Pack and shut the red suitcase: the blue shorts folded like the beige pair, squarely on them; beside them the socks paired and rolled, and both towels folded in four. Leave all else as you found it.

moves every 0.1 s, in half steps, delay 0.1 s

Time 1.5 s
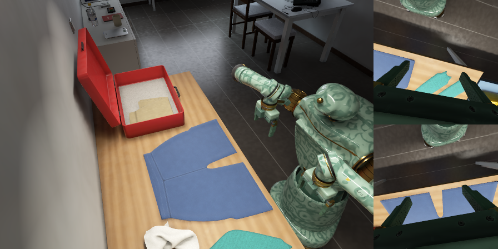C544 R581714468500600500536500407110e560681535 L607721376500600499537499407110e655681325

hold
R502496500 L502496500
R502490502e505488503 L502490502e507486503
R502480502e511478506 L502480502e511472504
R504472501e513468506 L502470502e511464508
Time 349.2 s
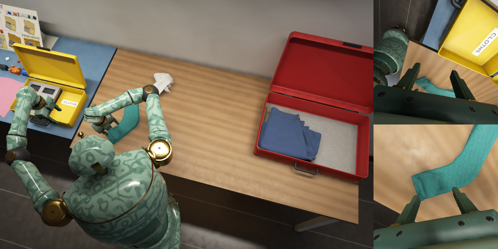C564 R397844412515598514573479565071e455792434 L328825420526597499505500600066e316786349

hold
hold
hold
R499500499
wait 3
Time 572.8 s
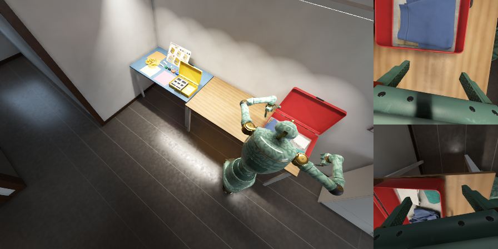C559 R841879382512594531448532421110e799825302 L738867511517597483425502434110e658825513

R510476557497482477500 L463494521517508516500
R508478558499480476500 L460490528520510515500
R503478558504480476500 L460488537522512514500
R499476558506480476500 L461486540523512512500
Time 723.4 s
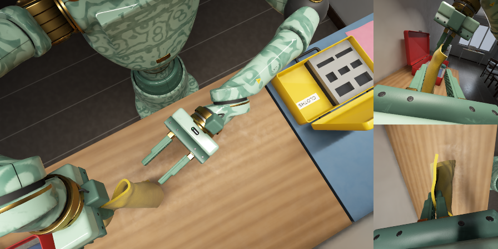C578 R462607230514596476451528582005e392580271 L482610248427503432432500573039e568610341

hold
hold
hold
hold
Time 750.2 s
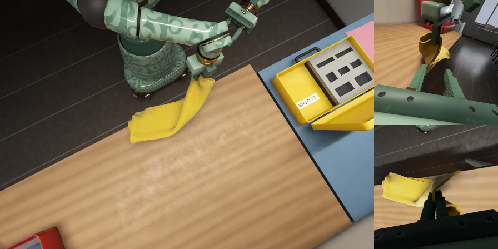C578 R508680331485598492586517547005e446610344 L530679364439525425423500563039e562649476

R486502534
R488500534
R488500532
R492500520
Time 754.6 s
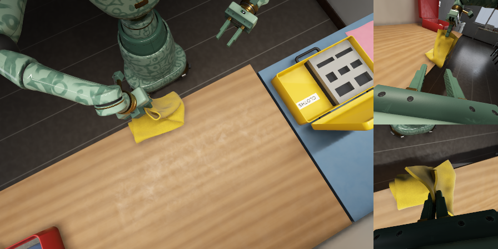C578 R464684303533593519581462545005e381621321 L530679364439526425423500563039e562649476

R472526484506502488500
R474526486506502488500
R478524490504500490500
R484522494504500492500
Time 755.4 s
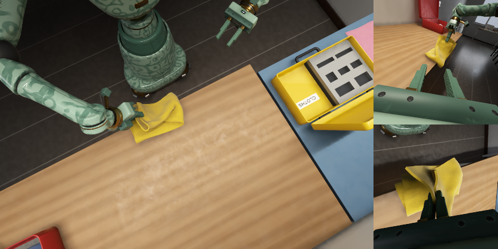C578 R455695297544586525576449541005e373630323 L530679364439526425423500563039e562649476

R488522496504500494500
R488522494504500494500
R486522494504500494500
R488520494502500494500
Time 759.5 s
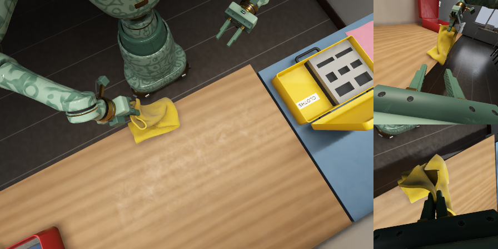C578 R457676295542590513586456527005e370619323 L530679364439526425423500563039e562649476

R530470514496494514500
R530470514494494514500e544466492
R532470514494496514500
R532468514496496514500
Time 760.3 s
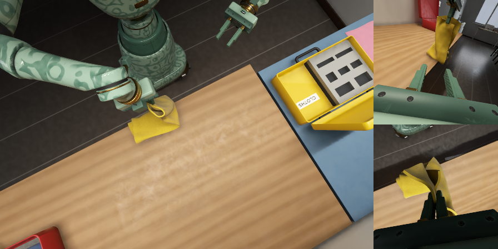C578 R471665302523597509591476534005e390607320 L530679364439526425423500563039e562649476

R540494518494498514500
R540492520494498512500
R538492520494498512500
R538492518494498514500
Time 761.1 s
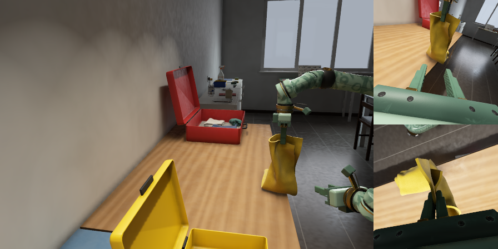C515 R597601537499600497471496404005e654540583 L612618470481526595598500519039e678588374

hold
hold
R501498502
hold
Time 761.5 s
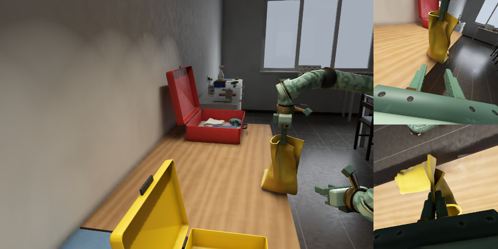C515 R596600534500600500471500404005e653540578 L612618470481526595598500519039e678588374

hold
hold
hold
hold
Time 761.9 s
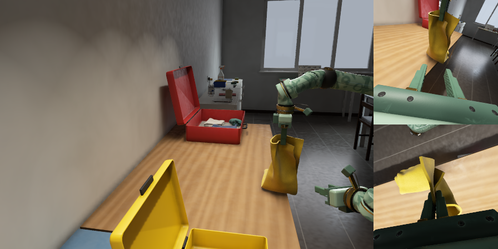C515 R596600534500600500471500404005e653540578 L612618470481526595598500519039e678588374

hold
hold
hold
hold
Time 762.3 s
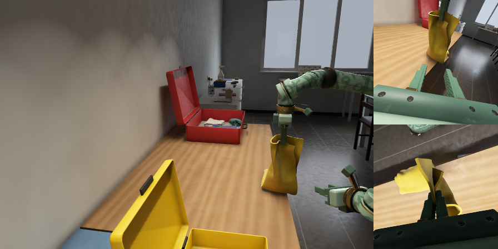C515 R596600534500600500471500404005e653540578 L612618470481526595598500519039e678588374

hold
hold
hold
hold
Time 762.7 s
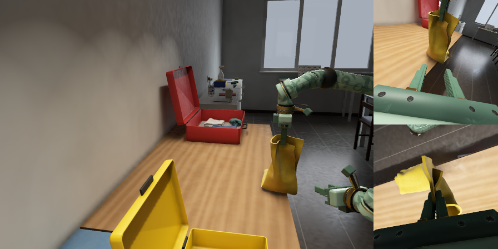C515 R596600534500600500471500404005e653540578 L612618470481526595598500519039e678588374

hold
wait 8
R504500502
R505500503 B501501500
R507498505 B503502500
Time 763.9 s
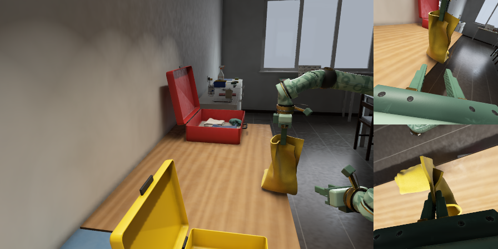C515 R596600534500600500471500404005e653540579 L612618470481526595598500519039e678588374

R508498504 B504503500
R509500505 B504504500
R512498505 B505504500
R515498506 B506504500
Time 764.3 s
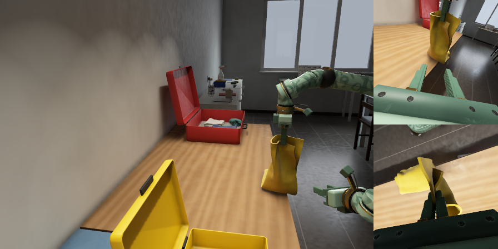C515 R596601534500600500471500404005e652539580 L610618469481526595598500519039e676588373

R516498510 B507505500
R517500512 B507506500
R520498509 B508507500
R522498508 B509507500
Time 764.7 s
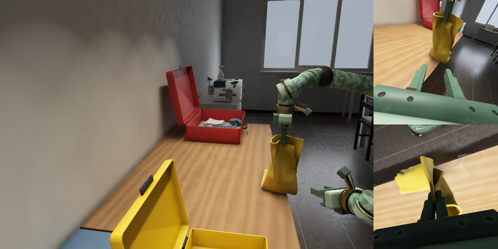C515 R596600534500600500471500404005e651538582 L607618467481526595598500519039e673588372

R522500511 B510507500
R521500513 B510508500
R524498514 B511508500
R529498513 B512509500
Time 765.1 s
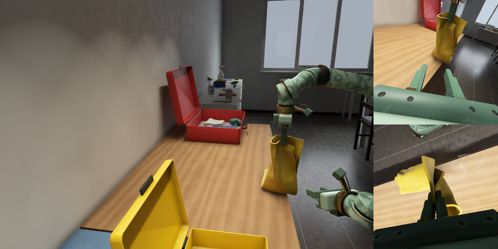C515 R596601534500600500471500404005e648537584 L602618465481526595598500519039e668588369

R527498514 B512509500
R527500514 B512509500
R530500514 B512510500
R531498516 B513510500
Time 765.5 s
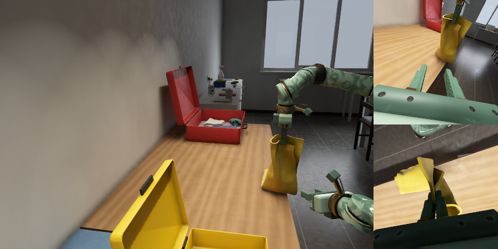C515 R596600534500600500471500404005e646536586 L597618462481526595598500519039e663588366

R531498516 B514510500
R530500517 B514510500
R530500517 B513510500
R531498516 B513511500
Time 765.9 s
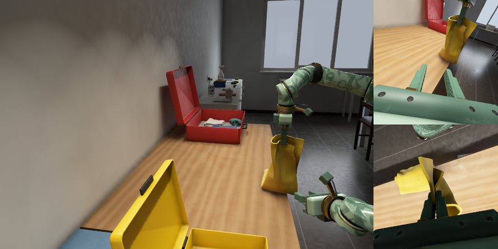C515 R596601534500600500471500404005e643535588 L590618458481526595598500519039e656588363

R533496515 B514511500
R531498516 B514510499
R530500517 B514510500
R532500517 B514511500
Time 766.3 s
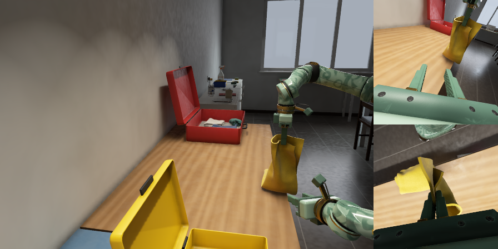C515 R596600534500600500471500404005e641534590 L584618455481525595598500519039e650588359

R531498513 B513511500
R529498513 B513510500
R531498516 B513509500
R530500517 B512509500
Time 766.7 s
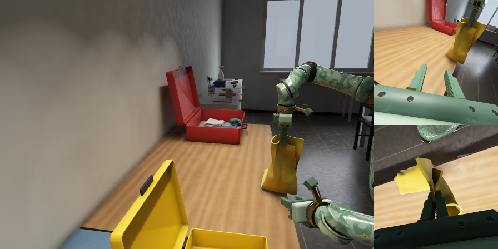C515 R596600533500600500471500404005e639534591 L577618451481525595598500519039e643588356

R527500514 B512509500
R526498512 B512509500
R524498514 B511509500
R524498514 B511508500
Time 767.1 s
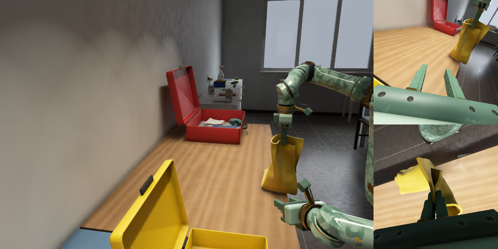C515 R596600534500600500471500404005e637534592 L572618448481525595598500519039e638588353

R525498511 B510508500
R522500511 B509507500
R520500509 B509507500
R518498509 B508506500
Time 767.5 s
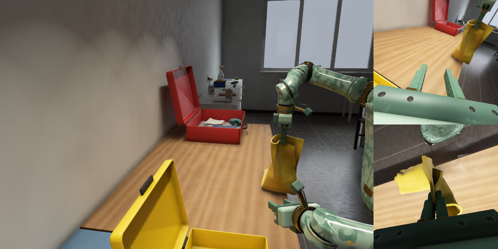C515 R596600534500600500471500404005e636534593 L567618445481526595598500519039e633588350

R516498507 B507505500
R516498507 B506505500
R514500507 B506505500
R512500505 B505504500
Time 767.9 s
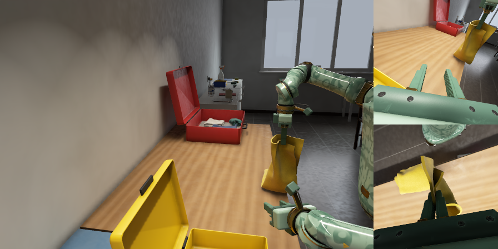C515 R596600534500600500471500404005e636534593 L563618444481526595598500519039e629588348

R509498505 B504503500
R507498505 B503502500
R505498503
B501501500
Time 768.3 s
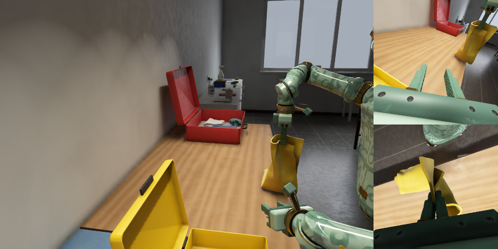C515 R596600534500600500471500404005e635534593 L561618442481526595598500519039e627588347

hold
R502500499
hold
hold
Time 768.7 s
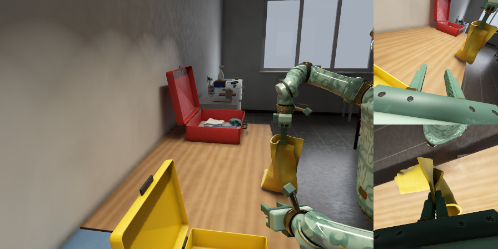C515 R596600534500600500471500404005e635534593 L561618442481526595598500519039e627588347

hold
hold
hold
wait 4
R499500498 L504498499495508507500
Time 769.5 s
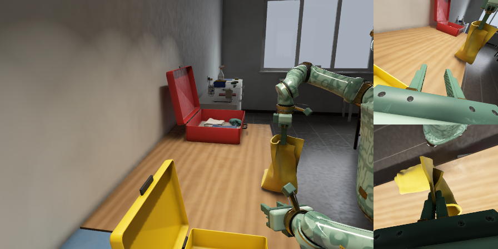C515 R596600534500600500471500404005e635535593 L561618442481526595598500519039e627588347

R495500497 L509496498490514513500
R493500495502502499500 L509496495490518516500
R493500495 L509498495490518516500
R495500497 L509498498488518517500
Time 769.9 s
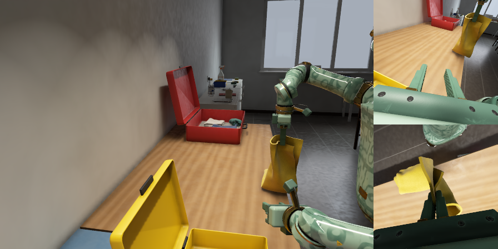C515 R595601533501600501471501404005e634534592 L562617441488530595599510509039e626587347

R495500497501502502500 L510498497488518517500
R495500497 L510496497490518516500
R493500495 L509496495490518516500
R493500495500502500500 L507496496490518516500
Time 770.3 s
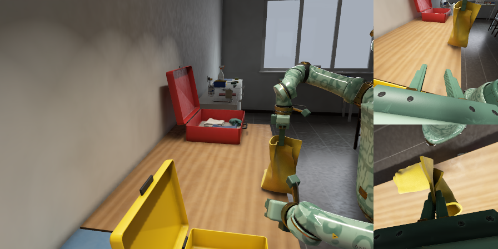C515 R593601532500600501470501405005e633534591 L564617441497537593597523494039e624585347

R495500497 L507498496488518517504
R495500497 L507498496488518517500
R493500495502502499500 L509498495490518516500
R493500495 L509498495489518515497
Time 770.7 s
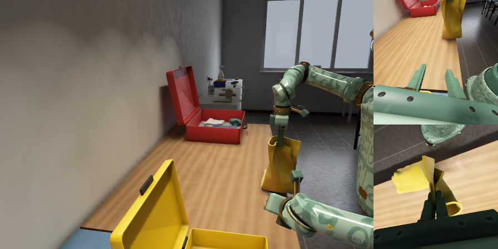C515 R592601531500600501469501405005e631534590 L566617440504545589592534479043e621584348

R495500497 L509498495489518515500
R495500497 L509496495490518516500
R495500497501502502500 L506496495488518517500
R493500495 L506496495488518517500
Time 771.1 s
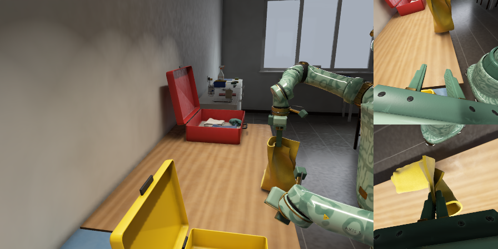C515 R590601530501600501468502405005e630534589 L567616439510552585584542464040e619582348

R493500495502502499500 L508498494490518516500
R495500497 L509498495490518516500
R495500497500502500500 L506498495490518516500
R495500497 L506498495490518516500
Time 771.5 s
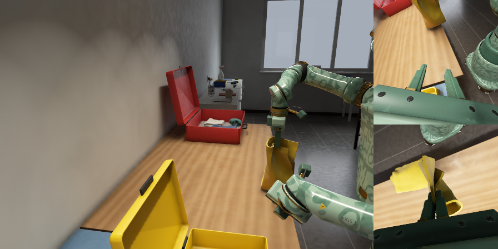C515 R589602529501600502467502406005e628534587 L569616437514561578572548450040e617581349

R493500495500502500500 L508498494488518517504
R493500495 L508496494488518517500
R495500497503502500500 L508496494489518515497
R495500497 L506496495489518515500
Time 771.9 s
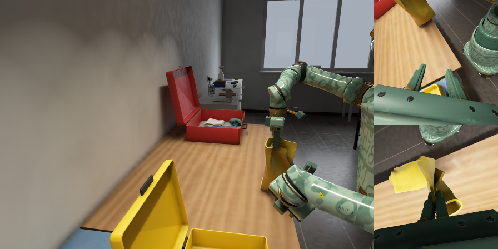C515 R587602528501600502466502406005e627534586 L570616436516569571558551437042e616580349

R493500495500502500500 L506498495490518516500
R493500495500502500500 L506498495488518517500
R495500497 L506498495488518517500
R495500497500502500500 L506496495490518516500
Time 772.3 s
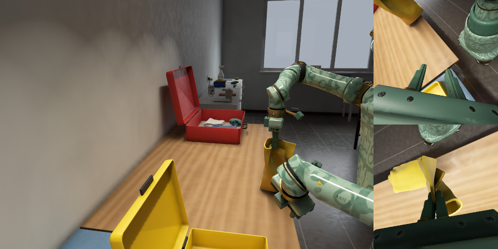C515 R586602527501600503465503407005e625533585 L571615435516576562543551426041e614578350

R495500497500502500500 L505496493490518516500
R493500495 L505498493490518516500
R493500495503502500500 L505498493488518517500
R495500497 L506496495488518517500
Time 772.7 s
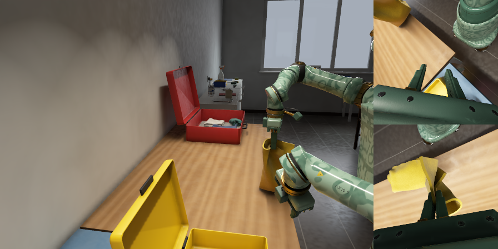C515 R584602526501600503464503407005e624533584 L572615433515583554526549417041e613577351

R495500497500502500500 L505496493490518516504
R495500497500502500500 L505496493490518516500
R493500495 L505498493488518517497
R493500495502502499500 L505496493489518515500
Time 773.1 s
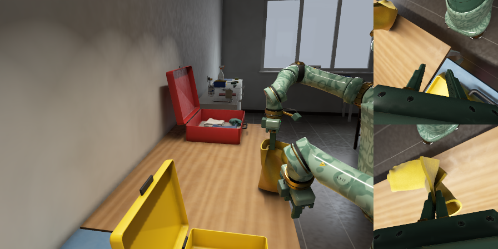C515 R583603526501600503463503407005e623533582 L573614432511589545508544411045e611576351

R495500497 L505496493489518515500
R493500498500502500500 L505496493490518516500
R495500497 L505496493488518517500
R493500495501502502500 L503496495488518517500
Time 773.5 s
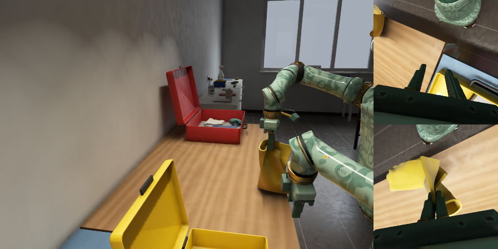C515 R581603525502600503462504408005e621533581 L574614431506593537491537407042e610575352

R493500495 L503496495490518516500
R493500495502502499500 L503496495490518516500
R495500497 L505496493490516516500
R495500497500502500500 L505496493490516516500
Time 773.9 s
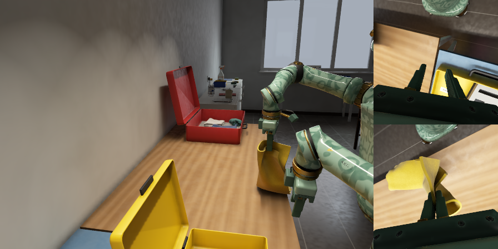C515 R580603524502600504461505408005e620533579 L574613430498596528475527407042e610574352

R495500497 L502496493488518517504
R493500495501502502500 L502494493488518517500
R493500495 L503494495490518516497
R495500497500502500500 L503496495490518516500
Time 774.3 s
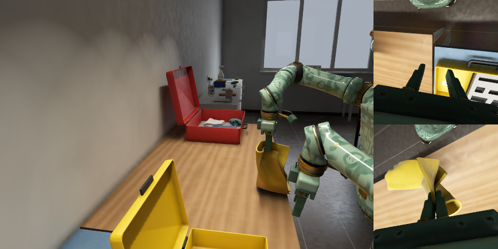C515 R578603523502600504460505409005e619533578 L575612428490597521460515410046e609573352

R495500497500504500500 L503496495490518516500
R495500497 L503494495490518516500
R492500494502502499500 L503494495490516516500
R480508482502504499500 L502496496493510511500
